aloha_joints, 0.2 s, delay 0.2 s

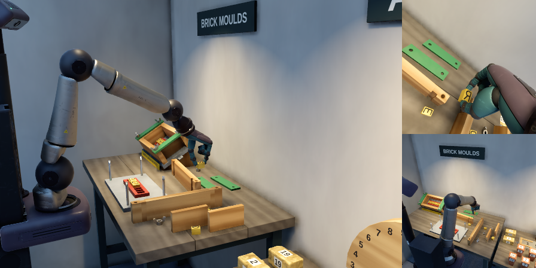R joints 22 16 20 103 -5 25 -2, 572 -16 153, 0 0 -100, 100 2 0, 13, tips 15 27 124, 15 66 125, 7 45 62, -10 43 56, -22 42 51. Torso joints 614. Base. Camera -68 -1269 575, 45 87 -22, 89 -46 -2
[0.379, 0.278, 0.346, 1.803, -0.085, 0.432, -0.031, 0.13, 0.015, 0.027, 0.124, 0.015, 0.066, 0.125, 0.007, 0.045, 0.062, -0.010, 0.043, 0.056, -0.022, 0.042, 0.051, 0.614, 0.000, 0.000, 0.000]

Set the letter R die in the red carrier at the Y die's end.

[0.088, 0.037, 0.258, 2.133, -0.391, 0.360, 0.527, 0.00, 0.016, 0.037, 0.121, 0.017, 0.056, 0.123, 0.007, 0.045, 0.062, -0.010, 0.044, 0.055, -0.022, 0.042, 0.051, 0.615, 0.000, 0.000, 0.000]
